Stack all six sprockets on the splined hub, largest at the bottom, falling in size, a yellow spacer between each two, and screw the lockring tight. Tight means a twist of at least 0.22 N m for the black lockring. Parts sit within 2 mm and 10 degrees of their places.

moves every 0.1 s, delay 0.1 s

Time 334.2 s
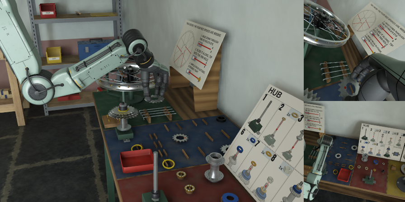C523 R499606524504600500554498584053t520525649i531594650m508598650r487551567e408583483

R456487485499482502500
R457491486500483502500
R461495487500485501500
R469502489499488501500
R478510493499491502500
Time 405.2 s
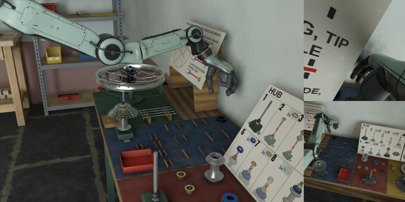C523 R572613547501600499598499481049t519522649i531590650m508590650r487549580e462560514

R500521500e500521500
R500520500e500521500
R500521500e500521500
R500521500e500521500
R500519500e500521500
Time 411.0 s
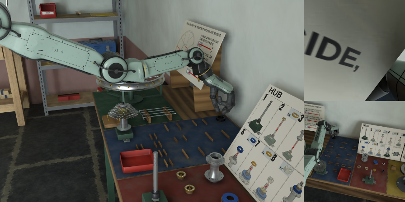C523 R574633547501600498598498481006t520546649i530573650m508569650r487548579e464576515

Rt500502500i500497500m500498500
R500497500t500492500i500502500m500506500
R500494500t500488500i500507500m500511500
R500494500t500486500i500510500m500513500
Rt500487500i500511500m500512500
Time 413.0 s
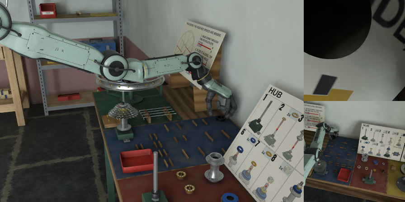C523 R573639549501600498598499481048t520523649i530589650m508590650r487548579e464575516

R500503500
hold
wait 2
Rt500505500i500497500m500497500
Rt500507500i500495500m500495500
hold
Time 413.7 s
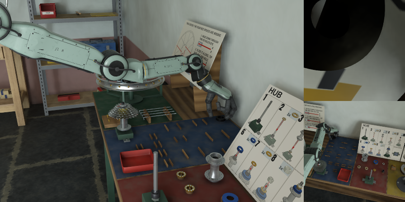C523 R573640549501600498598498481047t520523649i530589650m508589650r487548579e464575516

Rt500505500i501500500m500495500
Rt500504500i500502500m500501500
Rt500504500i500502500
Rt500504500
Rt500505500
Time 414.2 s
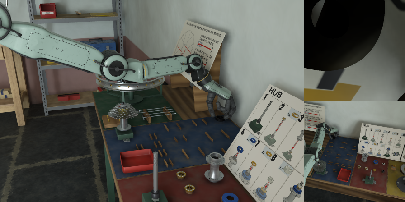C523 R573640549501600498598498481036t520532649i531587650m508586650r487548579e464575516

Rt499505500
hold
Rt500501499i500499500m500499500
Rt501504498i500497499m500497499r500500499
Rt501505498r500500497
Ri500498500r500500496
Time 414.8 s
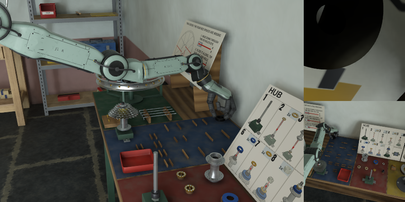C523 R573640549501600498598498481028t520538648i531586649m508585649r487548579e464575516

Rt500503499i500499500
Rt500502500r500500497
R500500500t500500501r500500497
Rr500500497
Rt500499500r500501497
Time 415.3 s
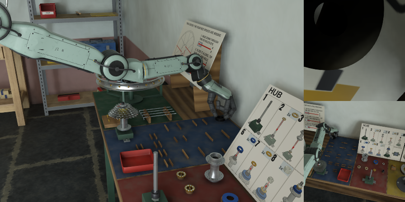C523 R573640549501600498598498481024t520542647i531584649m508585649r487549573e464575516

R500500500
Rr500501498
R500499500t500501500r500501498
Rt500501500
Rt500502500i500499500m500498500r500501498
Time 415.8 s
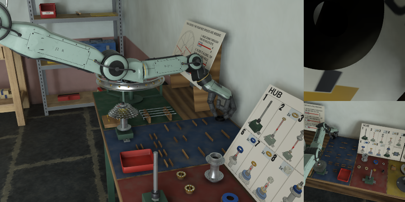C523 R573640549501600498598498481024t520542647i531584649m508584649r487550570e464575516

Rt500503499i500498500m500497500r500501498
Rt500504499i500497500
Rt500502499i500499500
Rt500499500i500501500m500499499
Rr500500501
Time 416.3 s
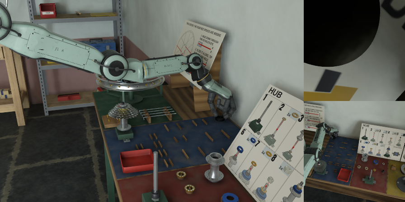C523 R573640549501600498598498481021t520543647i531582649m508584649r487551568e464575516

hold
Rt500501500m500499500r500500502
Rt500502500i500499500r500500501
Rt499497502i500499501m500500502r500497511
Rt499499502i500498501m500497502
Rt499494501i500497500m500497501
R499500500t500496500i500495500m500495500
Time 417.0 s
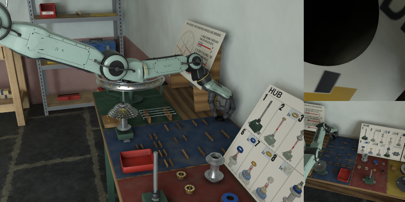C523 R573639549501600498598498481022t519540649i531582650m508581650r487548579e464575516

Ri500495500m500494500
R500500500i500496500m500495500
Ri500501500m500495500
Ri500502500m500494500
R500500500i500502500
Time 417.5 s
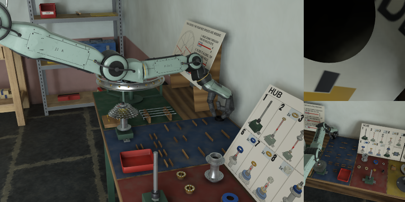C523 R573639549501600498598498481020t519537649i531578650m508573650r487548580e464575516

Rm500495500
Rm500494500
hold
Rm500495500
Rt500505499i500496499m500499499r500500499
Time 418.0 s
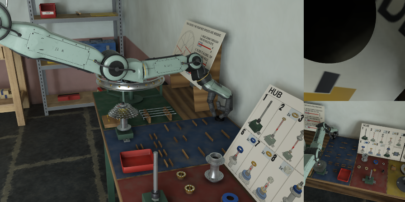C523 R573639549501600498598498481017t519537649i531580650m508565650r487548580e464575516

Rt501510498i499494499m500498498r500500497
Rt501514496i499492498m500496497r500500496
Rt501510497r500500496
Rr500500497
Rt500500501i500500501m500501500r500500499
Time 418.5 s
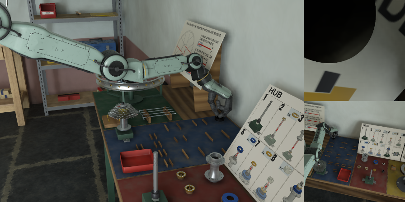C523 R573639549501600498598498481000t521549645i530571648m508560648r487548575e464575516

R501499500t499493502i501503501m500509501r500500502
R502499500t499487503i501506502m500515502r500500505
Rt499487502m500515502
R500500499
R500502500
hold
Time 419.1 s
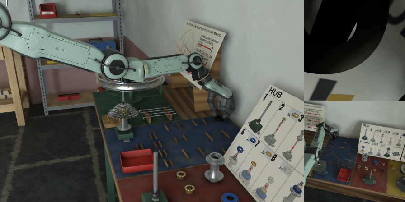C523 R574639549501600498598498481022t519536648i531577650m508577650r487548579e464574516

hold
Rm501501500
hold
Rm501502501
Rm500502501
Rt500502501i500496500m500499501
Rt500505500i500494499m500496500
Ri500493499m500495500
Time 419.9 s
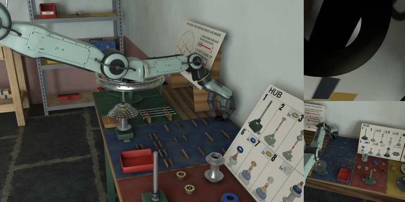C523 R574640549501600498598498481023t519535649i531577650m508577650r487548579e465573516

Rt500506500i500499500m500495500
Rt500501500m500496500
Rm500495501
Rt500499499m500495500
Rm500495500
